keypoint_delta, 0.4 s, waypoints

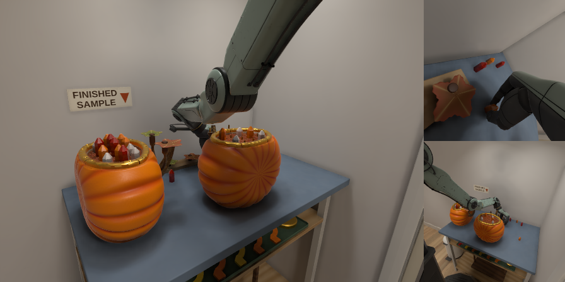R 25 388 904, 26 94 -20, 62 0 78, 3, tips 19 39 148, 22 70 150, 8 53 82, -13 49 72. Base. Camera 414, 1 31 95, 100 -2 0

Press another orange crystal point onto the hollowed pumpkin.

R498457495509500510501500505t503520493i503480493m500501494r500502496 B500500500
